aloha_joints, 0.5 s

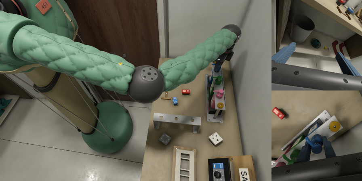R joints 70 18 -88 65 75 -78 -98, 911 -23 962, -3 1 -100, 55 84 0, 31. L joints -39 -4 1 113 63 -30 123, 397 130 756, 79 -43 -44, -31 -89 33, 110. Torso joints 919. Base. Camera 640 -683 1693, -19 57 -80, 98 8 -17
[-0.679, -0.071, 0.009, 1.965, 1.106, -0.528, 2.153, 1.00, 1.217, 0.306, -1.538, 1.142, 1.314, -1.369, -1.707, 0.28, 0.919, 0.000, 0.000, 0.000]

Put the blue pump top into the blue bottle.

[-0.678, -0.071, 0.010, 1.965, 1.105, -0.529, 2.154, 1.00, 1.209, 0.303, -1.529, 1.134, 1.308, -1.372, -1.612, 0.19, 0.919, 0.000, 0.000, 0.000]
